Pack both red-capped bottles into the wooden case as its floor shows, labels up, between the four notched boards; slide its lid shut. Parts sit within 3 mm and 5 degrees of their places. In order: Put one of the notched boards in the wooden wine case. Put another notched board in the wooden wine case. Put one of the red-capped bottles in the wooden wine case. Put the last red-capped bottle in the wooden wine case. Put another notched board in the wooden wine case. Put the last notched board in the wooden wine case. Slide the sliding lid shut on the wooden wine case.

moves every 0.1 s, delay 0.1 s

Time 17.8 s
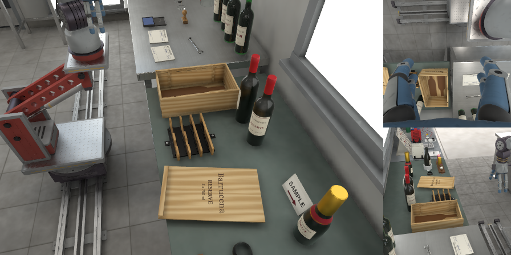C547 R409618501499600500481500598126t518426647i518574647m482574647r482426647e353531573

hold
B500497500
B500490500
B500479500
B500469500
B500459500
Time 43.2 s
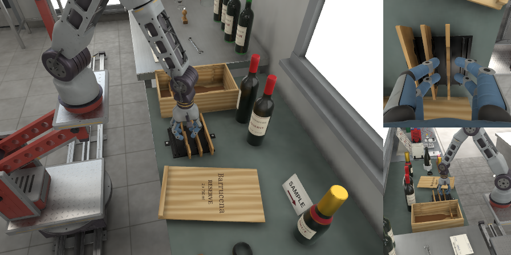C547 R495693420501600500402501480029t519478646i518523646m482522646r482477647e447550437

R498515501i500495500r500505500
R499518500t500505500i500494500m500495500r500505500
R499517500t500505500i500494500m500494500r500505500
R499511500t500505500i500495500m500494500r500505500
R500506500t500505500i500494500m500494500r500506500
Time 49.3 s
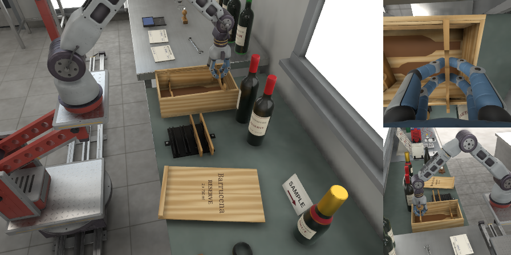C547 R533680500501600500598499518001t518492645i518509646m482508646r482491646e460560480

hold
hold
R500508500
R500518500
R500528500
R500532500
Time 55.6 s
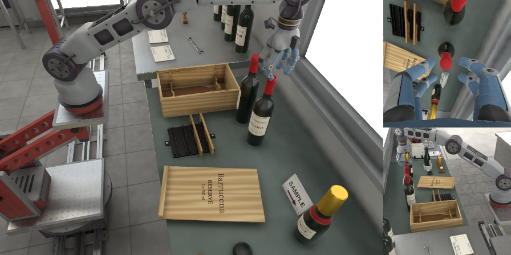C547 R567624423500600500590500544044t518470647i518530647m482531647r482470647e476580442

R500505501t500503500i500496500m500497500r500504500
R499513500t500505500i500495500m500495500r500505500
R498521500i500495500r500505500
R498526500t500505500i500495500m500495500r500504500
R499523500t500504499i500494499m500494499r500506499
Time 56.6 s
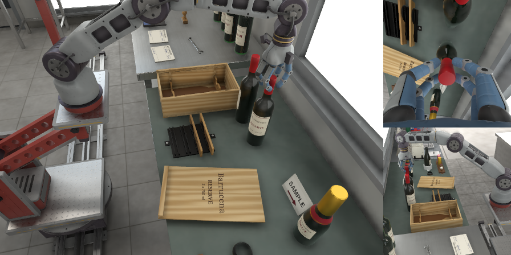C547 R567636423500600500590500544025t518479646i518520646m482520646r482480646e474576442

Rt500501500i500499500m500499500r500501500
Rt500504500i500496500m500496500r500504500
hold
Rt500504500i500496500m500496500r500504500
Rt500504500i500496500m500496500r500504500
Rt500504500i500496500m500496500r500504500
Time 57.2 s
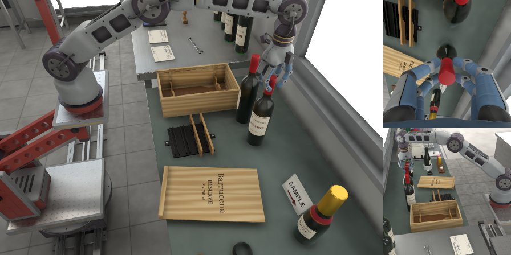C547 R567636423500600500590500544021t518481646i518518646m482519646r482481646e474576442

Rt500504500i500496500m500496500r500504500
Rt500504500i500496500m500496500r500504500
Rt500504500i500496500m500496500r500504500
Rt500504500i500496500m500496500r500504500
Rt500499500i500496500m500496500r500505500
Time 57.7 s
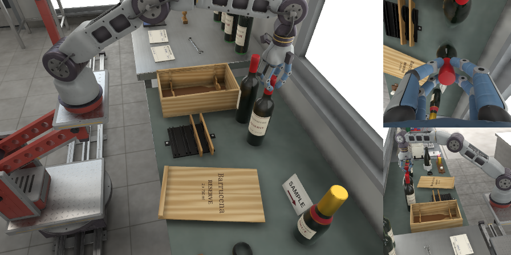C547 R567636423500600500590500544010t518487646i518513646m482513646r482487646e474576442

Rt500499500i500496500m500496500r500501500
Rt500504499i500494498m500494498r500506498
Rt500514494i500482491m500482491r500518491
R500500500t500519491i500476486m500476486r500526486
R500495500500501500500i500478487m500477487r500524487
R500490500500504500500t499516492i500476486m500475486r500526485
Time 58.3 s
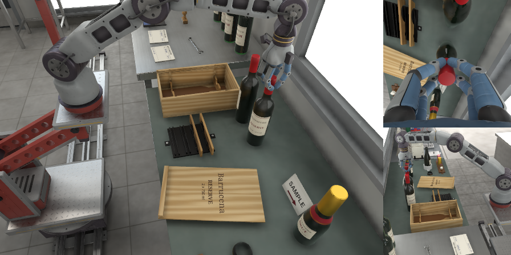C547 R567637423500600500590500544000t519493645i518508645m482508645r482490646e474576442

R500489500500512500500t499517491i500473484m500474484r500528483
R500491500500520500500t499519489i500470481m500471482r500531481
R500491500500525500500t499519489
R499492500500525500500t499519489
R499496500500519500500r500531481
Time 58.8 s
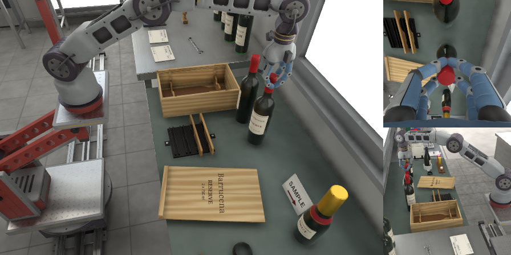C547 R567634423499600500598501520000t520495644i518507645m482505644r482492645e475577442

R500502500500512500500
R500504500500506500500
R499503500
R499500500
R499498500500500500500
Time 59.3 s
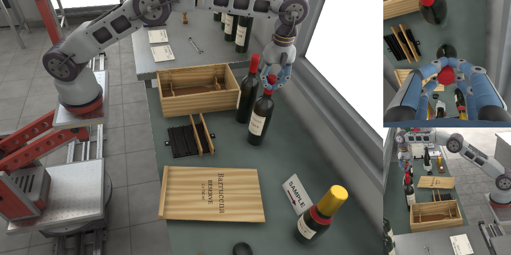C547 R567636423499600500600501499000t520495644i518507645m482505644r482492645e474576442

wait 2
R500502500t498513492i500475485m500478486r500525485
R500501500t499489502i500501499m500504500r500499499
Rt499461504i500534503m500537504r500466503
Rt499454503i500546502m500549502r500454501
Rt498457500i500550499m500550500r500452500
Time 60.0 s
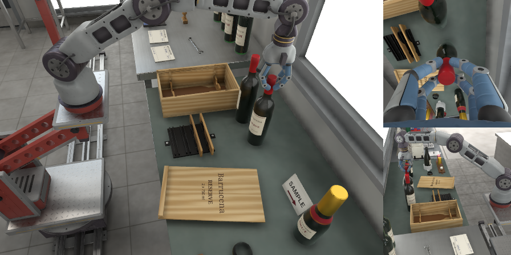C547 R567636423499600499600501499030t520474648i518520647m482520647r482480647e474576442

Rt499480498i500528498m500526498r500474498
Rt499494499i500509499m500509499r500491499
Ri500499500m500499500
Rm500498500r500501500
R500499500m500499500r500501500
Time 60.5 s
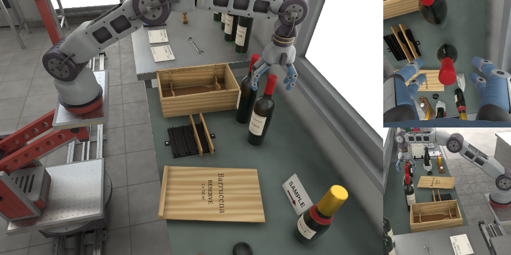C547 R567637423499600500600501499094t518446647i518555647m482555647r482445647e474576442

hold
R500499500
R500499500
hold
R500495500
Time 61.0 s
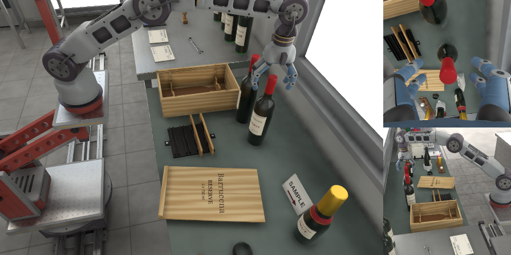C547 R567636423499600500600501499093t518446647i518554646m482554647r482445647e474577442

R500488500
R499478500501500500500
R499468499502500500500
R497470494510499498500
R493485487522497496500
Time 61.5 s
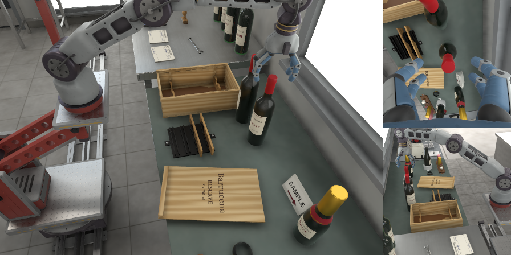C547 R567626423500600502600500499093t518446647i518554646m482554647r482445647e475578442

R489502480532496495500
R489515479536497494500
R489525479537500493500
R489533480537503493500
R489541481537506494500
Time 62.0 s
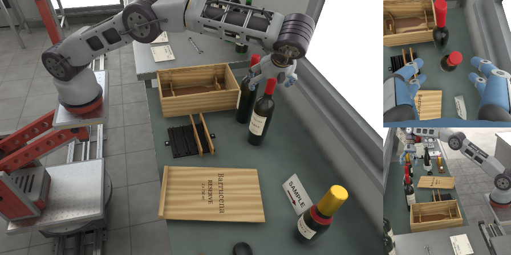C547 R561630416509582556599489500093t518446647i518554646m482554647r482445647e471580423

R489547482536509494500
R489552483535512495500
R489557484533514496500
R490562486531517497500
R490563487529519497500
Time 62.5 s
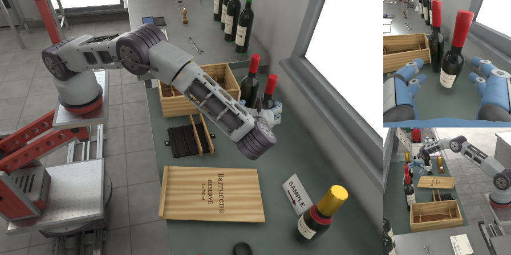C547 R556655408530533589595488472093t518446647i518554646m482554647r482445647e468593404

R492558491524518498500
R496549498518515499500
R502534506512511500500
R506519511506506500500
R506506510
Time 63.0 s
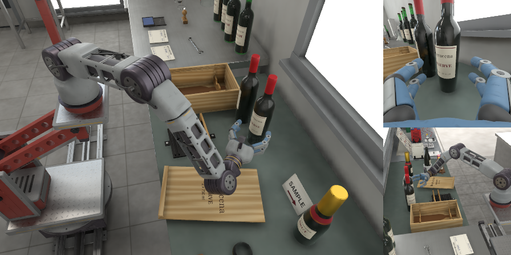C547 R556679407555500584584500445093t518446647i518554646m482554647r482445647e469611396

R504501505500501500500
R501500501
hold
hold
R503499505t500503500i500496500m500497500r500504500
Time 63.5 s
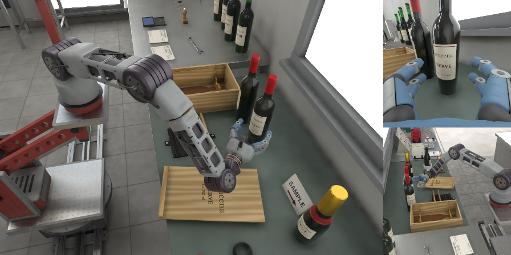C547 R557680409556500583583500444093t518446647i518554646m482554647r482445647e470611397

R506499511500501500500t500504500i500495500m500495500r500505500
R509499517i500495500r500505500
R511498520500501500500t500503500
R514499523i500493500m500494500r500507500
R515499522t500514499i500476498m500476498r500524498
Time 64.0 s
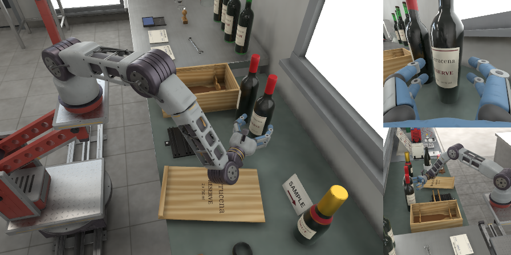C547 R561679416557500582582500443083t518450647i518549646m482550647r482451647e472610401

R513500519t501500500i500501500m500500499r500499500
R510500513t500498500i500506500m500505500r500494500
R506501509i500512500m500511500r500489500
Ri500506500r500495500
Ri500502500m500502500
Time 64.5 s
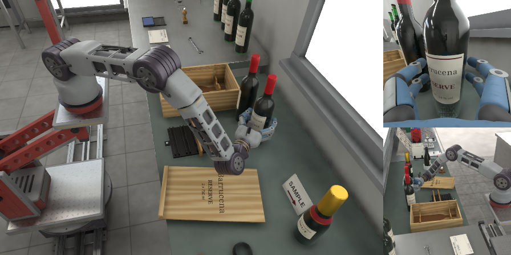C547 R566679423557500582582500443081t518451647i518549646m482548646r482451647e476610406

hold
Ri500499500
Rr500501500
hold
hold
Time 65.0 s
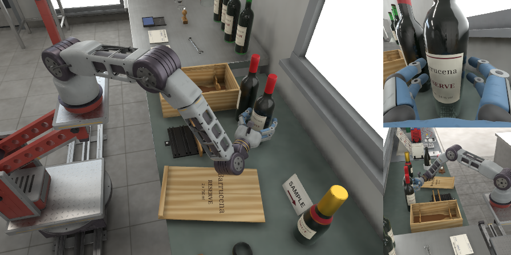C547 R566679423557500582582500443082t518451647i518549646m482549646r482451647e476610406

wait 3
Rt500503500i500496500m500496500r500504500
Rt500504500i500495500m500494500r500505500
Rt500504500i500495500r500505500
Rt500503500i500495500m500495500r500505500
Ri500495500m500495500r500505500
Rt500502500i500495500m500495500r500505500
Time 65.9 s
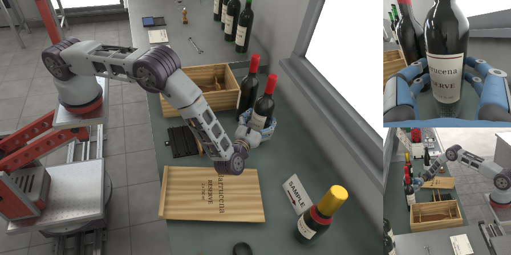C547 R566679423557500582582500443072t518456647i518543646m482543646r482457647e476610406

Rt500504500i500499500m500500501r500501500
Rt500505500i500501500m500501500r500499500
Rt500501500i500499500m500498500r500501500
Rt500514498i500476497m500476496r500523497
Rt500529493i500456487m500456487r500543488
Rt500540487i500444477m500444477r500555477
R499496500m500446477
R499489500
R497479500501501501500t500538488r500553478
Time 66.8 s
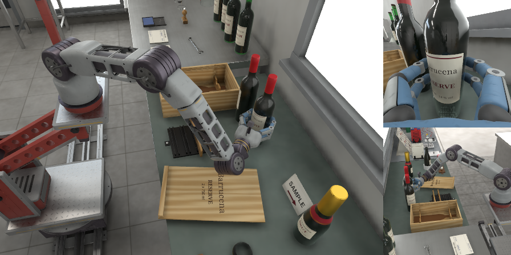C547 R566679423557501582582500443065t518460646i518541646m482541646r482460646e475609406

R494467501501501503500
R484462505502500508500
R471460510503499515500
R459462516504499520500
R452465521504500523500
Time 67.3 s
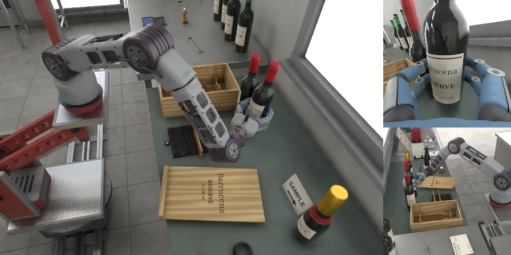C547 R559665426557505582581512443065t518460646i518541646m482541646r482460646e470591408

R450469525503499525500
R449471528501499526500
R450475531500499526500
R451478535499498526500
R453482538497498526500
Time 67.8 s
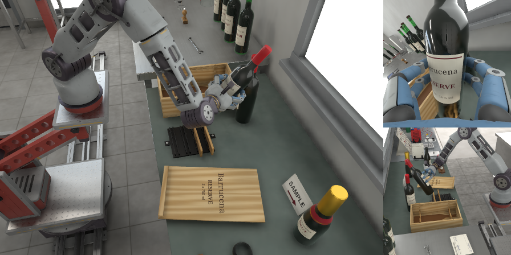C547 R534651439550527582567548444065t518460646i518541646m482541646r482460646e452560419

R453485541496498526500
R455489543494499525500
R457493545492498524500
R459495547490498523500
R461498548488498522500
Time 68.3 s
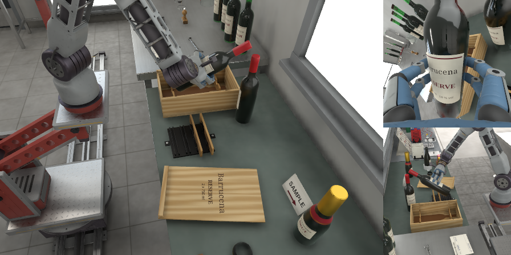C547 R509646461530553579541568439065t518460646i518541646m482541646r482460646e433541438

R464502550486497520500
R468508552484496518500
R479517552484497516500
R492526550484497514500
R505533541486498511500
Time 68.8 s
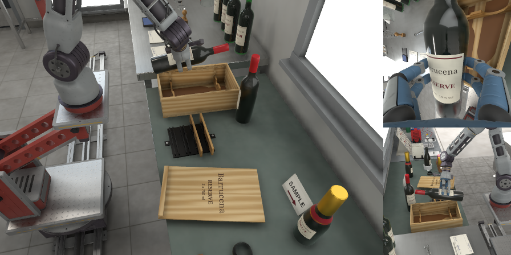C547 R491651487504578562521560423065t518460646i518541646m482541646r482460646e423535456

R513536530490499508500
R514532517494500505500
R509523507
R503511501500500501500
R502503499
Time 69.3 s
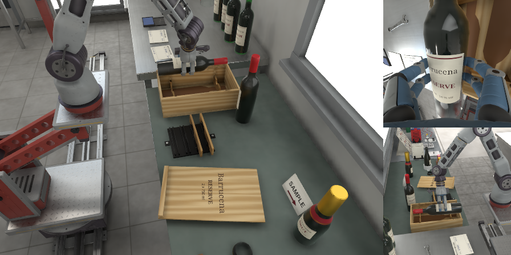C547 R495669501491587548516549414065t518460646i518541646m482541646r482460646e439542465

hold
hold
hold
hold
R503502499499500500500
R506508499499500501500
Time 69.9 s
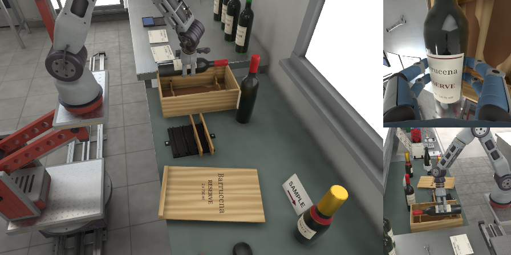C547 R496671501491587548515549414065t518460646i518541646m482541646r482460646e441543465

R506518499
R503526499
R501532499499500500500
R500533499
R500528499
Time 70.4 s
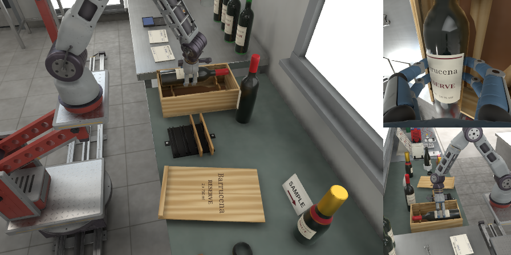C547 R498684501490588547515548414065t518460646i518541646m482541646r482460646e450549466

R500522499
R500514499
R500509499
R499504499
R500503499
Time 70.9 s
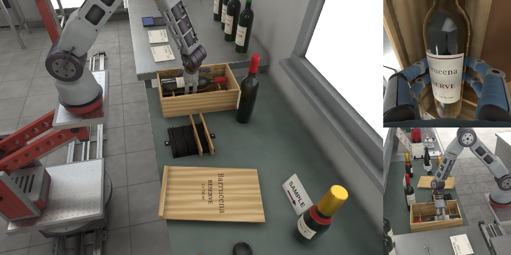C547 R498695501491588547515548414065t518460646i518541646m482541646r482460646e459556467

R500500499
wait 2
R500502500t500520496i500470493m500470493r500529493
Rt500501500i500500501m500500501r500501500
R500501500t500499500r500500501
Ri500501500m500501500r500500501
Rt500501500
Rt500500499i500501500m500500499r500500499
Rt500497500i500504500m500504500r500497499
Rt500496500i500504500
Ri500503500r500497500
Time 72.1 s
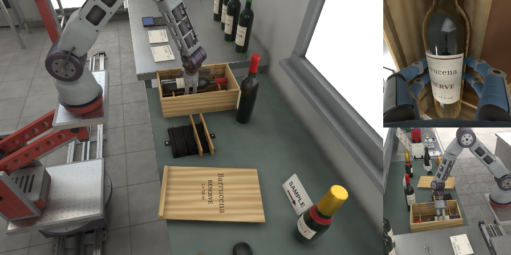C547 R498696501490588547515548414072t518456646i518544647m482544646r482456646e460557467

Rt500499500i500501500m500501500
R500497498
R501492495i500499500
R502484491
R503476488
